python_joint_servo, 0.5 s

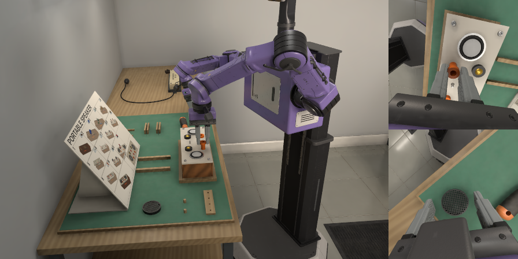R joints 116 113 62 133 -38 -124 -63, 268 -368 55, -23 25 -94, 75 67 0, 76. L joints 140 17 46 110 -27 -69 -30, 433 63 127, 0 0 -100, 94 -33 0, 23. Torso joints 691. Base. Camera 872 1084 732, -33 -83 -45, -92 39 -4
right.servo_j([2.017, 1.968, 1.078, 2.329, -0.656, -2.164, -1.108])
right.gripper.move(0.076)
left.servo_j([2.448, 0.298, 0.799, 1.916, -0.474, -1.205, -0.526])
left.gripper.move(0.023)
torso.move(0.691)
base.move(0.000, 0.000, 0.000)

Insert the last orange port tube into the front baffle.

right.servo_j([2.018, 1.965, 1.078, 2.327, -0.655, -2.164, -1.107])
left.servo_j([2.415, 0.280, 0.782, 1.916, -0.508, -1.164, -0.529])
left.gripper.move(0.013)
